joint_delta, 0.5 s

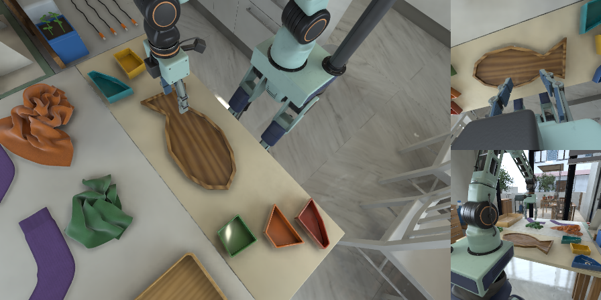R joints 12 17 3 108 -1 55 -7, 468 -72 1028, -1 1 -100, -3 -100 -1, 72. Torso joints 373. Base. Camera 652 284 1576, -32 -23 -92, -76 65 10

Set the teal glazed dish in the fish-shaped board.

R593654468365506477392459 B500500500
